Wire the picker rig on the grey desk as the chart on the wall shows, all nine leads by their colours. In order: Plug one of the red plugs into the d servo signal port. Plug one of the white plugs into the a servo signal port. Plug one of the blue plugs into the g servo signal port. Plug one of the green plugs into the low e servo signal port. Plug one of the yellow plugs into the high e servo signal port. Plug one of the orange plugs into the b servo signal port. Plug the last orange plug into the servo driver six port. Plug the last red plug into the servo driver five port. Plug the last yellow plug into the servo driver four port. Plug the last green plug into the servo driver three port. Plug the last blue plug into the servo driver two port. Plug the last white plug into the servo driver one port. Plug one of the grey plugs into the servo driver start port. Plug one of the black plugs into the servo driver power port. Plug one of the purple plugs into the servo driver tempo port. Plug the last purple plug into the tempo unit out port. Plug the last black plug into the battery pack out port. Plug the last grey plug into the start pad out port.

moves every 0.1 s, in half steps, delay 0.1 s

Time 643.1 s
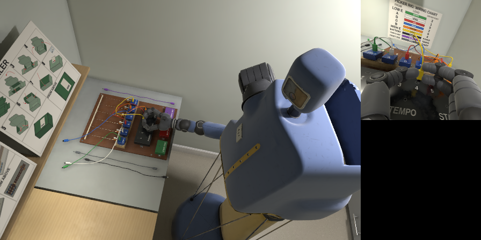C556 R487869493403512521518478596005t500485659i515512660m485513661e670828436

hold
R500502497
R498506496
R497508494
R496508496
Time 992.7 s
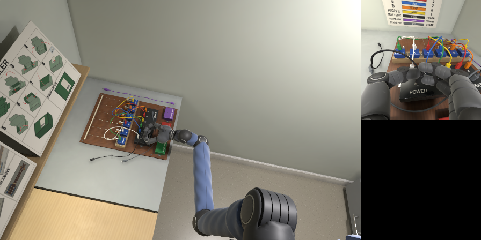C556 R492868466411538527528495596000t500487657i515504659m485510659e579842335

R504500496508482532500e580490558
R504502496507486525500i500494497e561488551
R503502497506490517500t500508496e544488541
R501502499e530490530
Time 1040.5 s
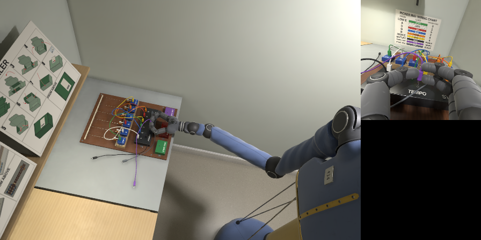C556 R499866486402509517516487598004t500485659i515510660m485512661e673843408

hold
hold
R501498496501510501500
R501502496503518503500
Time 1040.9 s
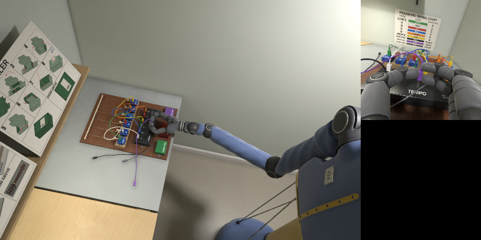C556 R498866486402509519518487597004t500485659i515510660m485512661e672843407

R498508496500516503500
R496508499
R497506500499502501500
hold
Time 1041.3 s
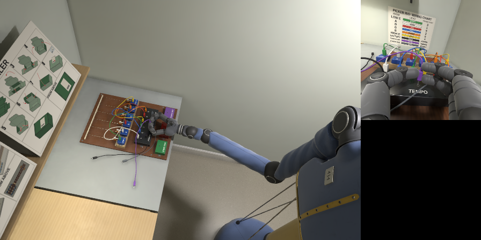C556 R498869486404507526525487596004t500485659i515510660m485512661e670843401

hold
hold
hold
hold
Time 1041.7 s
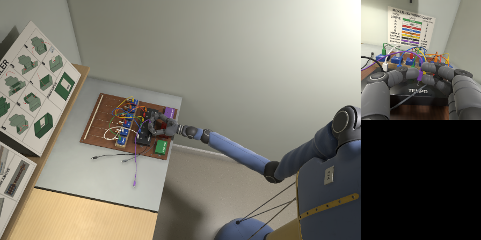C556 R498869486404507526525488596004t500485659i515510660m485512661e670843401

R499498499
R499500499
R499500499
R499500499
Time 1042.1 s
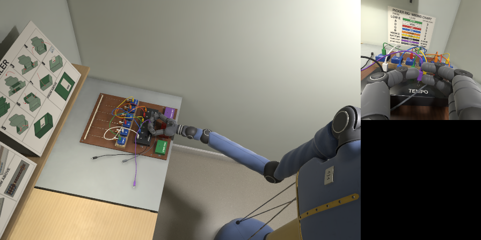C556 R497869487404507526525488596004t500485659i515510660m485512661e669843402

R497500500
hold
R499500499
R499500499
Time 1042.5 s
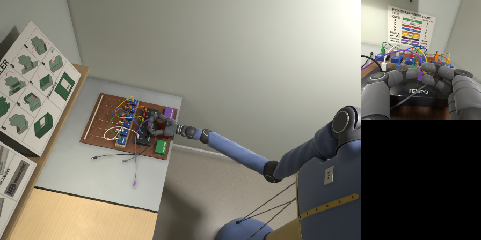C556 R496870487404507526525488596004t500485659i515510660m485512661e669843402

R499498499
R499498499
R499498499
hold
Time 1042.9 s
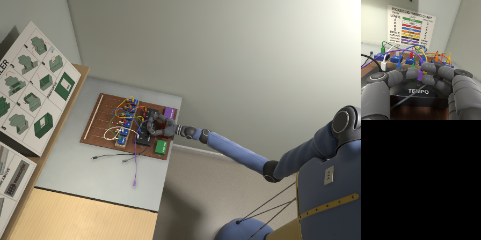C556 R496871487404507526525488596004t500485659i515511660m485512661e668843402

hold
Rt500506497m500494497
R503496500t500507496i500495497
hold
R503498500
hold
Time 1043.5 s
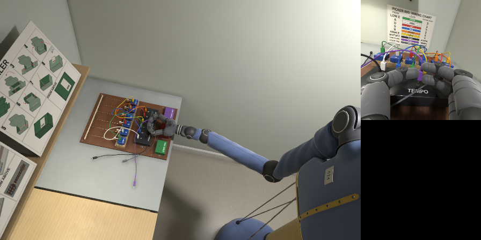C556 R496871487404507526525488596004t500485659i515511660m485512661e668843403

R501500499
hold
R501500499
Rt500508496m500493497
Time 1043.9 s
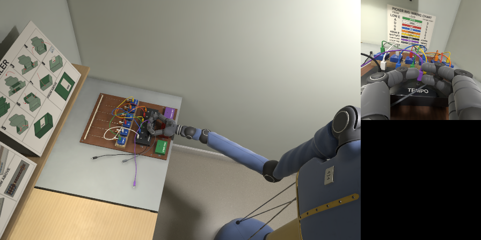C556 R496871487404507526525488596004t500485659i515511660m485512660e668843403

Ri500494496
Rt500509495i500493496m500492496
hold
hold
R503500497
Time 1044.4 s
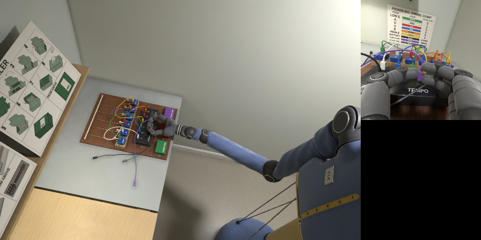C556 R496871487404507526525488596003t500485659i515511660m485512660e668843403

R506500497501500499500
R506500497500500497500
R506500497
R506502497
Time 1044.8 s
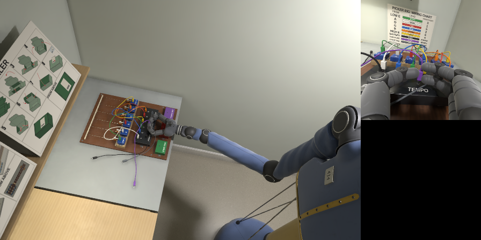C556 R496871487404508526525487596003t500485659i515511660m485512660e668843402

hold
hold
R506504497501502499500t500511494i500492496m500491495
R506506497501504499500t500513492i500490495m500489494
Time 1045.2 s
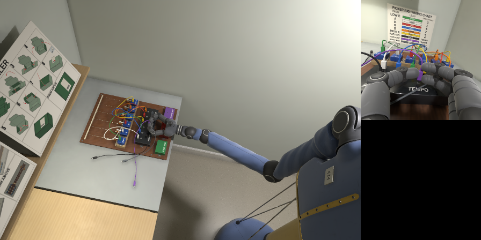C556 R497871487404508526525487596003t500485659i515511660m485512661e669843402

R506506497499506499500t500514491
R504508498499506499500i500489494m500488493
R503506497500506500500
R504508498501508499500
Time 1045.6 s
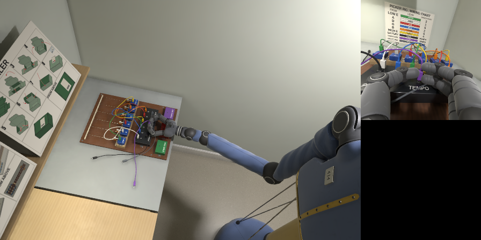C556 R497872487405509529528488595003t500485659i515510660m485512661e668843399

R504508498
hold
hold
R504510498t500515491
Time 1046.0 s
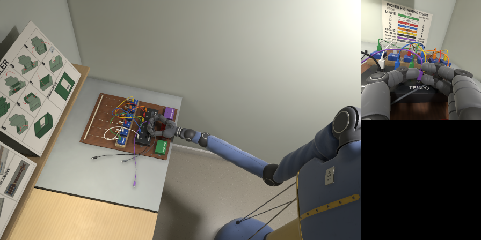C556 R497872487406509532531487594003t500485659i515510660m485511661e667843397

R504512498501500499500i500488494m500488493
R503512497503500497500
R503514497
R504516498
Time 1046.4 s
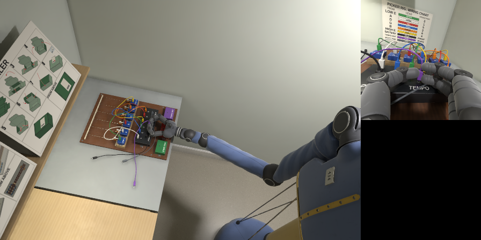C556 R497872487406509532531486594003t500485659i515511660m485511661e667843398

R506518497500500497500
hold
hold
R506512497
R507506498499500501500
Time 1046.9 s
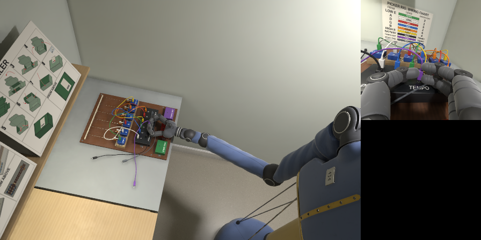C556 R497872487406509532531486594003t500485659i515511660m485511661e667843398

R508504497t500514491i500489494
R510504498
hold
R508506497t500514492i500490495m500489494
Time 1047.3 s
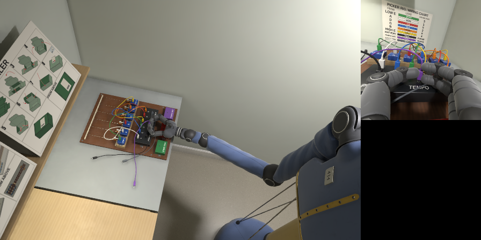C556 R497872487406508532531487594003t500485659i515510660m485511661e668843397

hold
R506508497
hold
hold
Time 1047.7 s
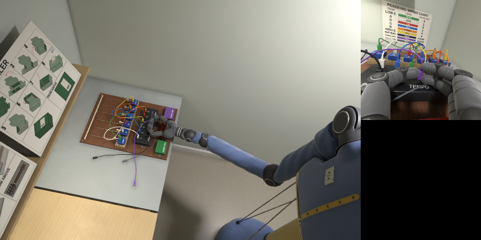C556 R497872487406508532531487594003t500485660i515511660m485511661e668843397

R504506498500500500500
R501502499t500512493i500491496m500490495
R501500499500500500500t500511493m500491495
R499496499i500492496
Rt500507495i500496497m500495496
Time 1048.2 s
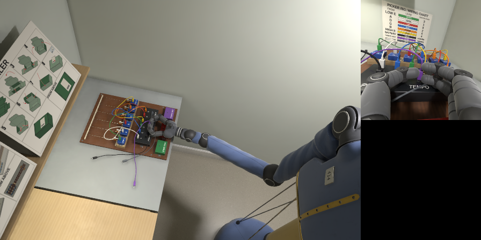C556 R497872487406508532531487594003t500485660i515511660m485511661e667843397

Rt500500497i500502499m500502498
Rt500496499i500507500m500506499
Rt500495500i500508501m500506500
Ri500507501m500506500
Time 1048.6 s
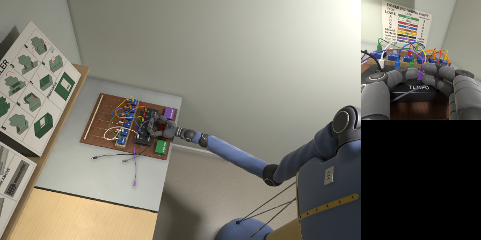C556 R497872487406508532531487594009t500483658i515514659m485515659e667843397

Ri500503500m500502500
hold
R501496499500498500500i500499500
R500492500494492497500
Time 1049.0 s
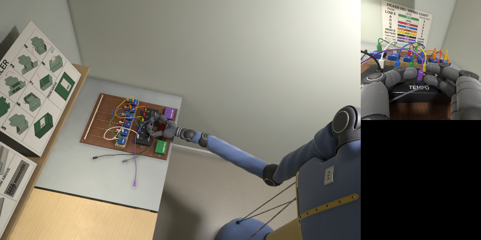C556 R497872487406508532531487594016t500480659i515519660m485518660e667843397

R501488501488486495500
R501488501491488498500
R500494500
hold
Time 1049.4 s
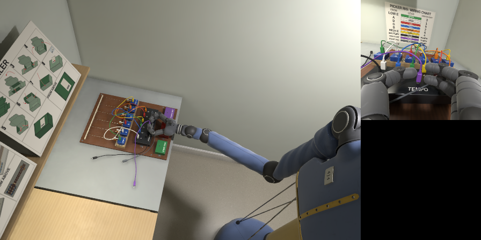C556 R497871487404511525524491597016t500480659i515518660m485518660e668843402

hold
Rt500504500i500496500m500496501
Rt500505500i500495500
Rt500505500i500495500m500495500
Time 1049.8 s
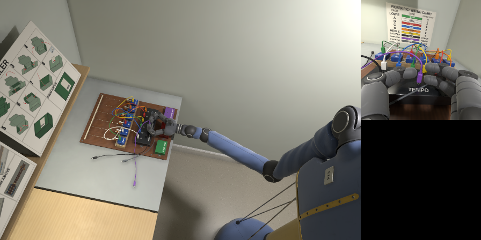C556 R496871487404511525524491597012t500482659i515516660m485517660e668843402

Rt500504500i500495500m500494500
Rt500498500i500495500m500495500
R501496499i500495500m500500499
Ri500494500m500501499
